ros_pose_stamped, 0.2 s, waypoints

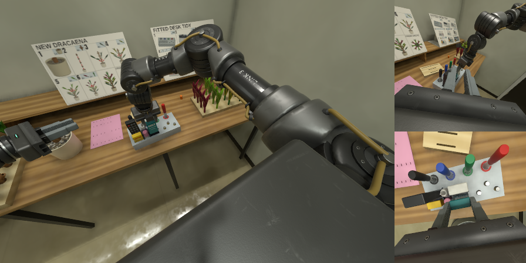R 633 -89 141, 26 -1 -97, -5 -100 0, 45. L 566 143 327, 34 -92 -21, -94 -35 0, 19. Base. Head -32 52. Camera 114 -40 659, 52 -33 -79, -53 -85 0
right_pose: {position: {x: 0.6334, y: -0.0890, z: 0.1413}, orientation: {x: 0.991, y: -0.025, z: 0.129, w: 0.003}}
right_gripper: {position: 0.0454}
left_pose: {position: {x: 0.5663, y: 0.1434, z: 0.3265}, orientation: {x: 0.639, y: -0.444, z: 0.516, w: 0.358}}
left_gripper: {position: 0.0187}
base: {forward: 0.0000, left: 0.0000, turn_left: 0.000}
head: {pan: -0.558, tilt: 0.907}

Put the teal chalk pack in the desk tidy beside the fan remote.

right_pose: {position: {x: 0.6344, y: -0.0894, z: 0.1271}, orientation: {x: 0.991, y: -0.021, z: 0.129, w: 0.002}}
right_gripper: {position: 0.0429}
base: {forward: 0.0001, left: 0.0000, turn_left: 0.000}
